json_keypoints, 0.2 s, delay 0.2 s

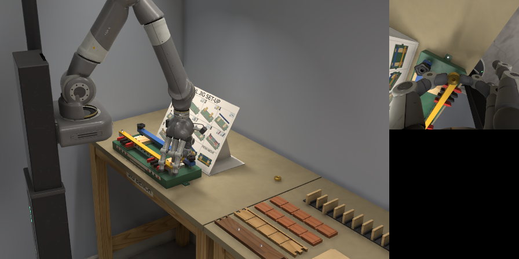R 399 -151 116, -3 -3 -100, -77 -63 4, 21, tips 0 -24 157, 30 95 176, 0 20 159, -30 95 176. Base. Camera -260 -1866 1053, 35 84 -40, 92 -38 0
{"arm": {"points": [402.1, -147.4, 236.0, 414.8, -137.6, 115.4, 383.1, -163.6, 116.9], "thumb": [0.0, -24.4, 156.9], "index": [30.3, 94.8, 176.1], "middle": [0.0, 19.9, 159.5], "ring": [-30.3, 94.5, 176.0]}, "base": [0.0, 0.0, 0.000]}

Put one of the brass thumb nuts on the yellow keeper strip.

{"arm": {"points": [373.2, -123.5, 231.3, 378.4, -117.4, 110.9, 359.2, -135.3, 112.0], "thumb": [0.0, -14.4, 153.0], "index": [30.3, 91.8, 177.1], "middle": [0.0, 2.9, 150.5], "ring": [-30.3, 91.5, 178.0]}, "base": [0.2, 0.0, -0.001]}
